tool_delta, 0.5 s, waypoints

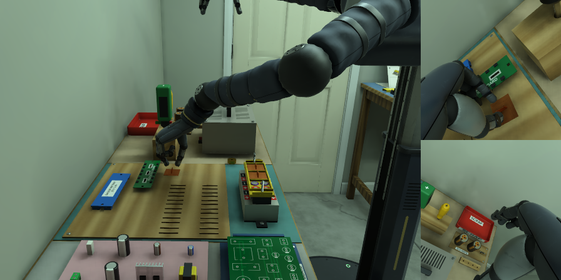R 35 -7 1182, 0 100 0, -100 0 6, 96, tips 15 -12 123, 21 106 124, 4 106 125, -13 107 122, -28 104 102. L -107 396 879, 0 100 0, 100 0 -5, 7, tips 15 -31 124, 16 -62 126, 6 -43 74, -10 -40 66, -22 -39 60. Base. Camera 430, 0 35 94, 100 -1 0

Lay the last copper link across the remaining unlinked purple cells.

R500500500 L500500518500500500501t500500500i500500500m500500500l500500500 B500500500
